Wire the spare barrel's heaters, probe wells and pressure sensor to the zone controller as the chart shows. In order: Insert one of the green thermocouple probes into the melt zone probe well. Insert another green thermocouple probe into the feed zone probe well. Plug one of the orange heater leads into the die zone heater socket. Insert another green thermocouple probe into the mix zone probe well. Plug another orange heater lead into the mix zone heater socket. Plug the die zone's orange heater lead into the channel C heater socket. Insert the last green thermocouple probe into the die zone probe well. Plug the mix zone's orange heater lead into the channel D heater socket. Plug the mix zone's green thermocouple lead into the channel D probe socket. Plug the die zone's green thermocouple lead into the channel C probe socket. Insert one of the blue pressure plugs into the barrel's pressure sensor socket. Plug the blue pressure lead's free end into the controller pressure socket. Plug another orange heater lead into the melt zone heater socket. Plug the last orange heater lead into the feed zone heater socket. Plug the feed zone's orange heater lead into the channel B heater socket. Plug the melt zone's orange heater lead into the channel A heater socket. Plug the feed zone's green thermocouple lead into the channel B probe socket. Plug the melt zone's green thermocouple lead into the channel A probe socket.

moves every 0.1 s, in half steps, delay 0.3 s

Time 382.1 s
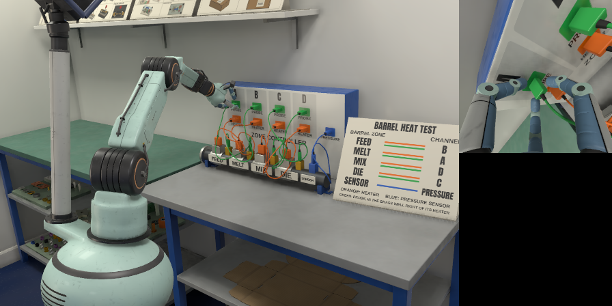C518 R495599725556552564466585461039t500475645i525514646m475514647e442545601

R461466438496498502500t500500499
R462470418490498502500t500510498i502501500m499501500
R478482400487500502500t500513498
R497494390486504504500t500508498i502501500m498501500
R516502385485506503500
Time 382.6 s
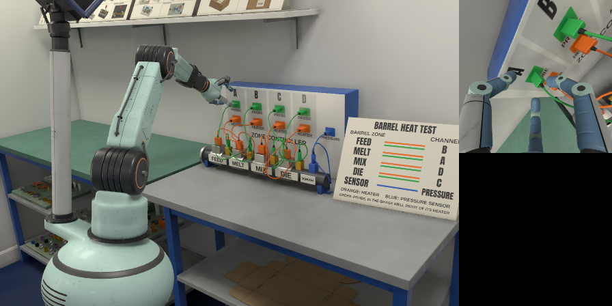C518 R488591714555553564466585459051t500458649i525514646m475515647e439530589

R531506384485508503500t500500499i502501500m498501500
R539508386486512501500t500499500
R545510389487514502500t500498500i502501500m498501500
R549510390489514501500m498501500
R552510389489516501500t500498500i502501500m497501500
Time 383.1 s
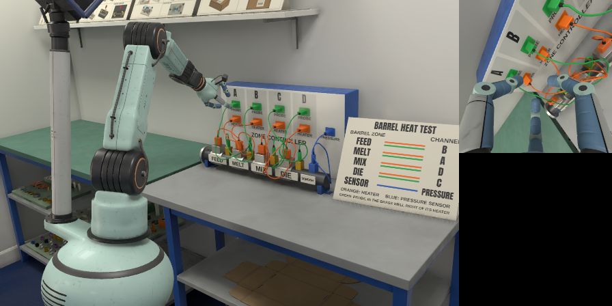C518 R490590687556560557463580452047t500468647i527516646m473516647e439518573

R554512394489518501500t500498500m498501500
R556512395489518501500t500498500i502501500m498501500
R557512396492520501500
R559512397492522501500t500498500i502501500m498501500
R561512397490522499500
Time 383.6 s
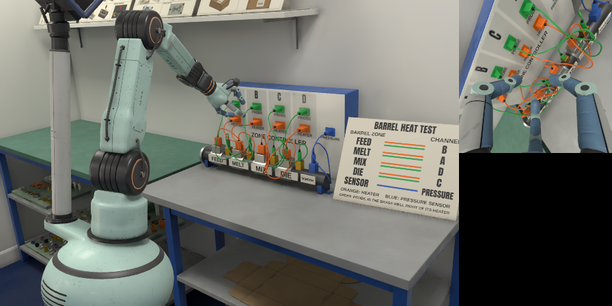C518 R503593657562565543456575450053t500466647i530517647m470517647e439511557

R563512399491522498500t500497500i502501500m498501500
R562514400493524499500t500498500
R560512402493524499500t500498500i502502500m498501500
R562512403493524499500
R566514401493526499500t500498500i502501500m498501500
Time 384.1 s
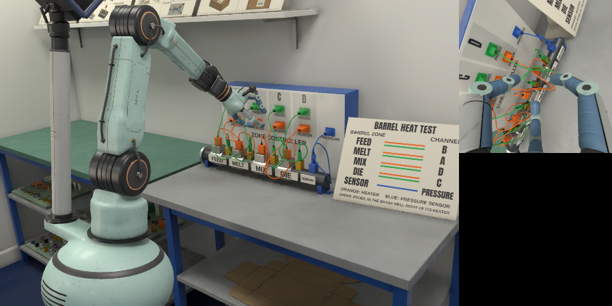C518 R521596626569568524446571455059t500462647i533518647m467519647e438508548

R566514404493526499500i502501500
R566514404493526499500t500498500i502501500m498501500
R566514404493526499500t500498500m498501500
R567512402493526499500t500497500i502501500m498502500
R566512407494526498500t500498500m498501500
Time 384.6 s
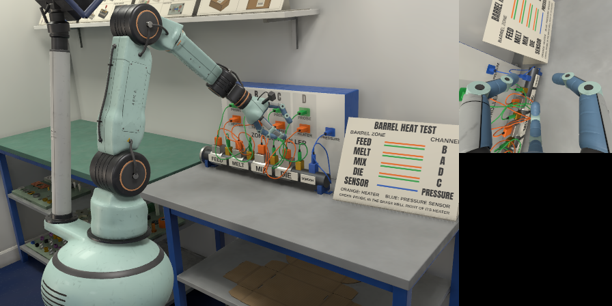C518 R536600602573569506438569463064t500460647i535520647m465520647e439508546

R563512414494524498500
R549510434496518499500
R532506456498512499500
R515502479498506499500
R505500494
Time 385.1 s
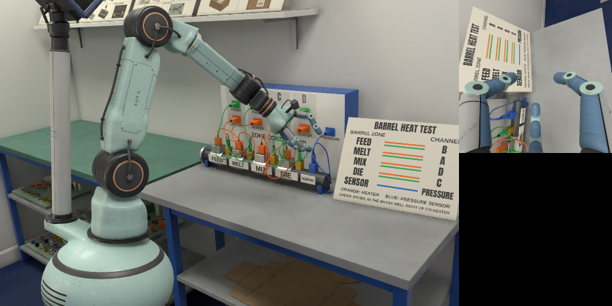C518 R555603574572568485431568475069t500457647i537521647m463521647e448510548

hold
hold
hold
hold
hold
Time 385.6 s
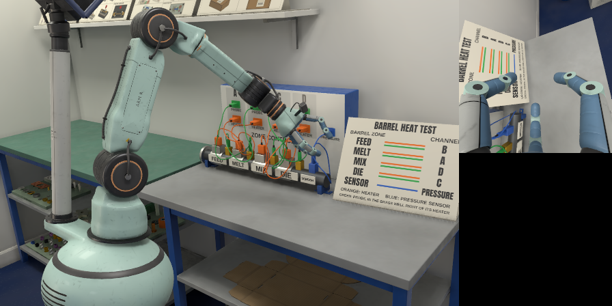C518 R558604570571568482430568478070t500457647i537521647m463521647e450511549

hold
hold
hold
hold
hold
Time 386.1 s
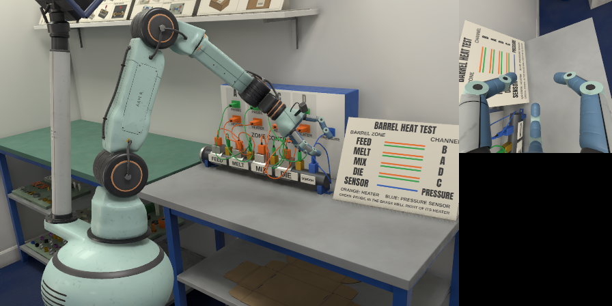C518 R558604570571568482430568478070t500457647i537521647m463521647e450511549

hold
hold
hold
hold
hold
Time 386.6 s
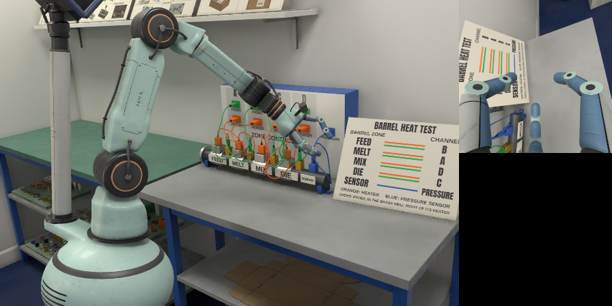C518 R558604570571568482430568478070t500457647i537521647m463521647e450511549

done
